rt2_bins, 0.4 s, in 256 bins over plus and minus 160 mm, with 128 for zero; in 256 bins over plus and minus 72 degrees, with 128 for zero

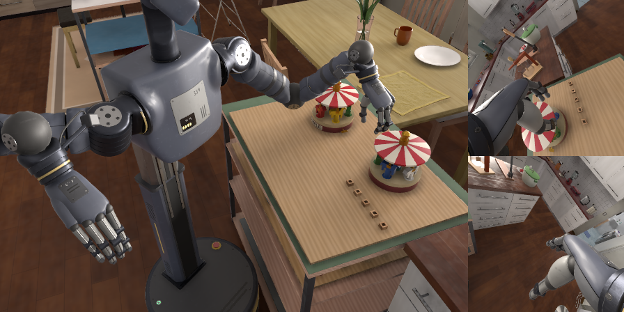R 304 -408 1329, 0 0 -100, 100 0 0, 96, tips 15 -12 123, 21 106 124, 4 106 125, -13 107 122, -28 104 102. L 472 416 1150, 0 0 -100, -95 32 0, 47, tips 15 -16 124, 24 -78 125, 6 -78 125, -10 -41 66, -21 -39 59. Base. Camera 796 -569 1903, -51 54 -67, 76 65 -5

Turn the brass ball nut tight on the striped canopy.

1 128 128 128 128 128 128 0 128 128 128 128 128 128 128 128 128 128 128 128 128 128 128 128 128 128 128 128 128 130 128 128 128 128 128 128 128 128 128 128 128 128 128 128 128 128 128 128
